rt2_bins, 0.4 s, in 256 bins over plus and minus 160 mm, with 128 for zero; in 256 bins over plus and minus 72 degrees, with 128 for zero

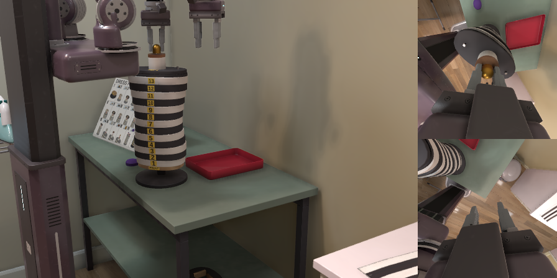R 300 -290 1226, 1 0 -100, 61 -79 0, 45. L 283 -17 1194, 0 0 -100, 89 -45 -1, 27. Base. Camera -551 -1479 1366, 56 78 -28, 81 -59 -1

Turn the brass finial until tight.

0 128 128 128 128 128 128 133 128 128 128 128 128 121 255 128 128 128
